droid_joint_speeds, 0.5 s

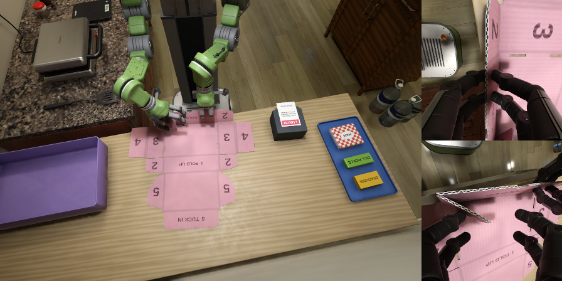R joints -4 -11 64 62 152 143 49, 498 -60 72, 0 44 -90, 1 90 44, 69, tips 18 -44 146, 18 41 146, -18 41 146, -18 -41 146. L joints -20 -21 64 77 115 151 -44, 451 73 53, 11 0 -99, 99 0 11, 0, tips 18 4 144, 18 -7 146, -18 -8 146, -18 5 146. Torso joints 713. Base. Camera 987 109 897, -43 -3 -90, 3 100 -4

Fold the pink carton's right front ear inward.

[-0.15, -0.04, -0.04, 0.11, 0.03, -0.05, 0.19, 0.49, 0.000, 0.003, -0.001, 0.000, 0.000, 0.000, 0.000, 0.000, 0.000, 0.000, 0.000, 0.000, 0.00, 0.00, 0.00, 0.00, 0.00, 0.00, 0.00, 1.00, 0.000, 0.000, 0.000, 0.000, 0.000, 0.000, 0.000, 0.000, 0.000, 0.000, 0.000, 0.000, 0.000, 0.000, 0.000, 0.000]
